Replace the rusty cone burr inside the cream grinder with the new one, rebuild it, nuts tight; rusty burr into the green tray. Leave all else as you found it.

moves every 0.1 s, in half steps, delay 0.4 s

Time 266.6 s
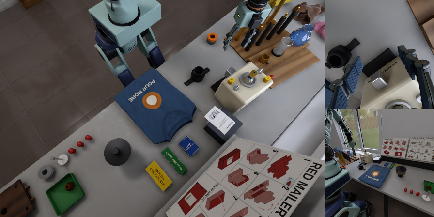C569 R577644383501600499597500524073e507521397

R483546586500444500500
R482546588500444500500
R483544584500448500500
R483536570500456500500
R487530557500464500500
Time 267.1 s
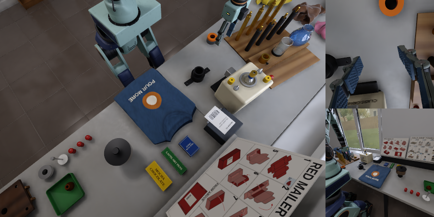C569 R571657407500600500572500570073e510523403

R492520539502476500500
R497508518502490500500
hold
hold
R500536500e521522497
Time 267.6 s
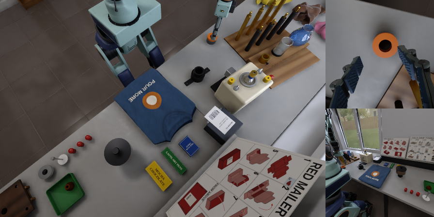C569 R566668428501600499533501594073e516527410

R502566500e538542502
R502562500
R502534502
R500516500
R502508498
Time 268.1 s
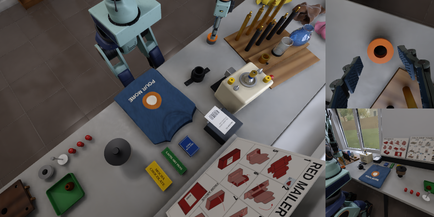C569 R566671430501600500529500596073e518529410

hold
hold
R500500500500500500478
hold
hold
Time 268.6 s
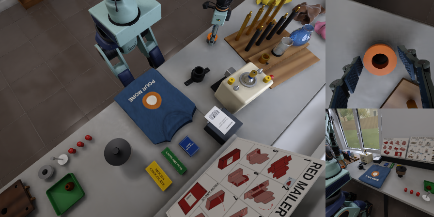C569 R566681430500600500529500596073e524536411

hold
R498500500
hold
R500500500500500500492
R500500500
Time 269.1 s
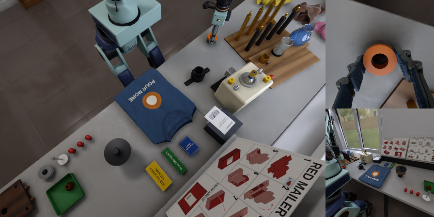C569 R566681430500600500529500596056e524536411

hold
hold
hold
hold
R500498500
